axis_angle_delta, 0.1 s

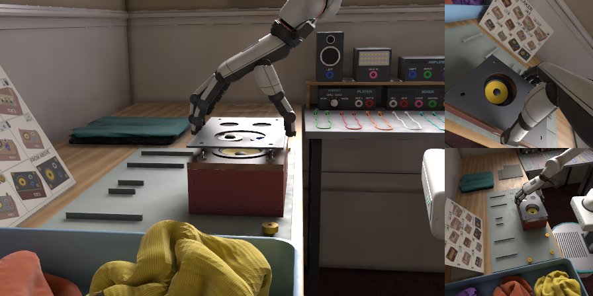R 530 -18 136, 2 -5 -100, 99 16 1, 136, tips 20 -25 169, 30 160 170, 6 160 172, -17 160 168, -39 150 144. Base. Camera 257 999 347, 29 -93 -23, -96 -29 -2

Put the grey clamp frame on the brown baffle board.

position: 0.0 0.0 -0.4; rotation: 0.73 0.58 -0.36 0.9; thumb: -0.2 1.7 0.4; index: 0.0 -1.4 0.5; middle: 0.0 -0.9 0.2; ring: 0.0 -0.6 0.2; little: 0.0 0.2 -0.1
base: 0.0 0.0 0.0
